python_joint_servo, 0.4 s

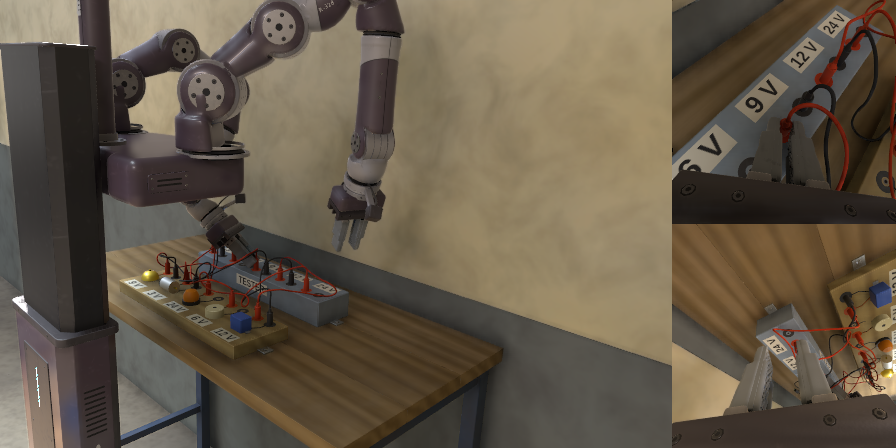R joints 46 47 -2 136 -113 -22 -4, 287 -313 1037, 13 36 -93, -94 33 -1, 27. L joints -6 61 49 99 -39 -67 154, 318 32 904, 38 -62 -69, -86 -51 -2, 11. Torso joints 898. Base. Camera -512 -1049 1348, 70 67 -25, 70 -71 5
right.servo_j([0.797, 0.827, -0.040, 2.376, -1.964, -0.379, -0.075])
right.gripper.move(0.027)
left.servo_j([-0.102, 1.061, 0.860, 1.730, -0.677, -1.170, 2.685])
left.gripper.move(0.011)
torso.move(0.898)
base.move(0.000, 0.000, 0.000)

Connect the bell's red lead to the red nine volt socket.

right.servo_j([0.799, 0.826, -0.040, 2.378, -1.964, -0.379, -0.077])
left.servo_j([-0.083, 1.016, 0.871, 1.778, -0.673, -1.165, 2.664])
left.gripper.move(0.026)
